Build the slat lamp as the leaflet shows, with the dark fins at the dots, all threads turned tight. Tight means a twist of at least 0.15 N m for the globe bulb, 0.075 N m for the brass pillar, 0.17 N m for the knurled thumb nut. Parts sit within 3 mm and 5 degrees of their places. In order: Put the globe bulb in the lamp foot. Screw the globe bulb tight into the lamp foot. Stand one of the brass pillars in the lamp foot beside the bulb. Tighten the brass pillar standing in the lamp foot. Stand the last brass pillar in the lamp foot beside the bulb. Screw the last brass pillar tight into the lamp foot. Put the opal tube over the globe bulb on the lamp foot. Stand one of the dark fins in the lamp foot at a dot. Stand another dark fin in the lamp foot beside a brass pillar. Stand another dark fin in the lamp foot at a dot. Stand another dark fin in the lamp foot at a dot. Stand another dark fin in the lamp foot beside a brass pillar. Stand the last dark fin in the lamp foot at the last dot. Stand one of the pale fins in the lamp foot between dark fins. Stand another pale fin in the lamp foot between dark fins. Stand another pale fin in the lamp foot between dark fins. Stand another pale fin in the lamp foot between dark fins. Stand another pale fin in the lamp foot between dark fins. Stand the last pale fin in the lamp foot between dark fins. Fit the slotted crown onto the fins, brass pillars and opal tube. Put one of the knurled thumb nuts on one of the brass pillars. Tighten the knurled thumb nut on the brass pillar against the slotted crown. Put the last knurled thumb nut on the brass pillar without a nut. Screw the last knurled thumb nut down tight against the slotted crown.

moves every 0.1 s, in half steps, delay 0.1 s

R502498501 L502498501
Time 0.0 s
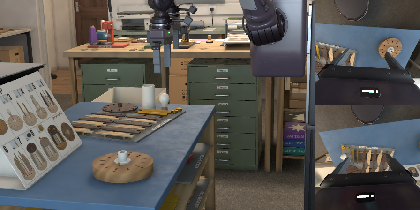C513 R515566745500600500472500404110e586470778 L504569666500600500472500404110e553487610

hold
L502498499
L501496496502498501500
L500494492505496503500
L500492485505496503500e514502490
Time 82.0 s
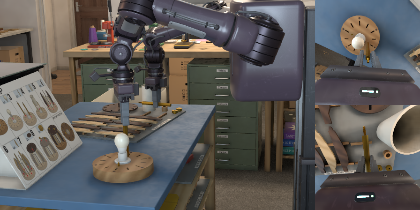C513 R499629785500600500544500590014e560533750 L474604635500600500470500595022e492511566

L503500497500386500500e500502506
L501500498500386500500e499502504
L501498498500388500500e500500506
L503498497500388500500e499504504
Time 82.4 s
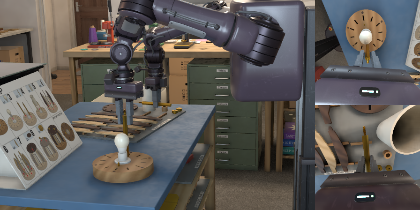C513 R499629785500600500544500590014e560533750 L474604635500600500408500538022e492511567

L503500497500386500500e500502506
L503500497502386499500e499502504
L501498498502388499500e500498506
L501498498500394500487
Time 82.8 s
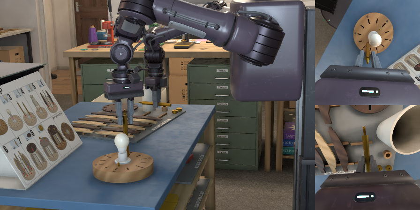C513 R499629785500600500544500590014e560533750 L474604635500600500411500454022e492511566

L501498498500434500500
hold
hold
hold
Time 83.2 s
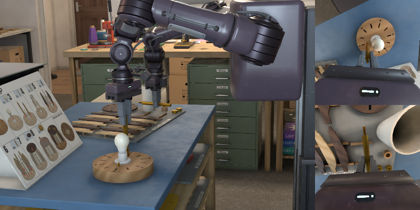C513 R499629785500600500544500590014e560533750 L474604635500600500436500423013e491512566

L503498497500500500500
L503498497500500500495
L503498497500500500504
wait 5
L503498497500548500500e507482510
L503498497500598500500
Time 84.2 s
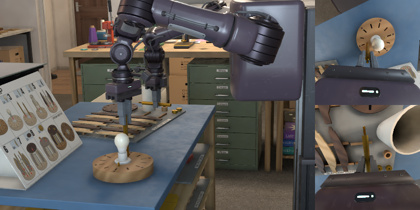C513 R499629785500600500544500590014e560533750 L474604635500600500432500427013e491512566

L503498497500612500500
L503498497500612500500e513472517
L503498497501614502500
L503498497501614502500
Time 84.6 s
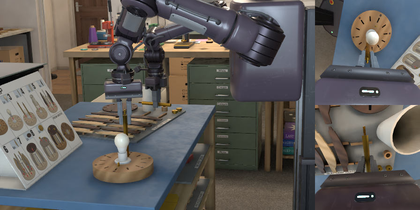C513 R499629785500600500544500590014e560533750 L474604635500600500400500503013e494506568

L503498497501614502500e515470523
L503498497501614502500
L503498497499612502500
L503498497499612502500e521474527
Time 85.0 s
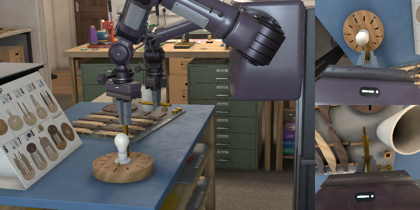C513 R499629785500600500544500590014e560533750 L474604636500600501438500579013e498499571

L503498497501614502500
L503498497501614502500
L503498497501614502500e512488519
L503498497501612502500e503498510
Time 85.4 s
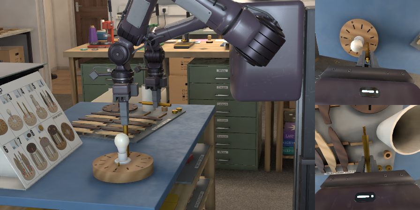C513 R499629785500600500544500590014e560533750 L474604636500600500521500598013e502493575

L503498495501612502500e495506504
L503498495500614500500e497504505
L503498495500614500500e500502508
L503498495500612500500e499504504
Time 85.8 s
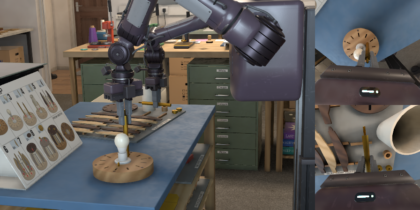C513 R499629785500600500544500590014e560533750 L474605636500600500588500547013e503493576

L503498495500612500500e494508502
L503498495500612500500e497504505
L503498495500612500500e500500508
L503498495500614500500e500504506
